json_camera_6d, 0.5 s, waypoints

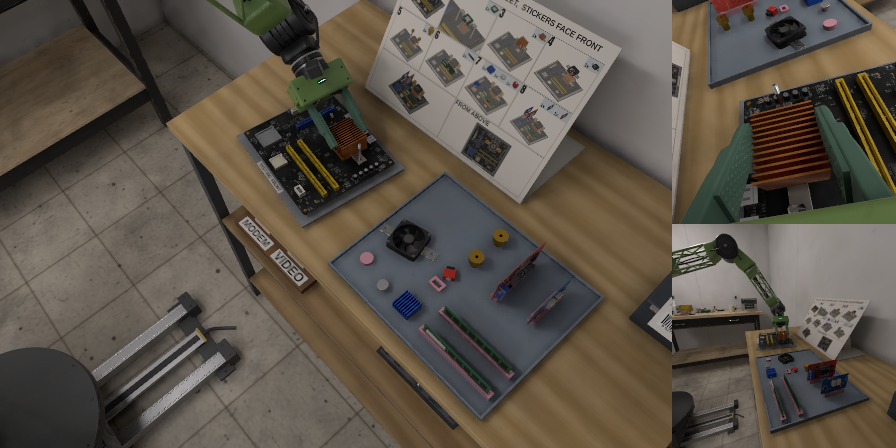R 25 -162 1034, 49 87 4, -84 49 -23, 55. Base. Camera 850, -8 -53 -84
{"arm": {"position": [0.025, -0.162, 1.034], "rotation": [0.219, -0.079, -0.973, -0.843, 0.487, -0.229], "gripper": 0.055}, "base": [0.000, 0.000, 0.000]}

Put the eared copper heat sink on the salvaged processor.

{"arm": {"position": [0.025, -0.162, 1.034], "rotation": [0.223, -0.085, -0.971, -0.843, 0.483, -0.236], "gripper": 0.072}, "base": [0.000, 0.000, 0.000]}
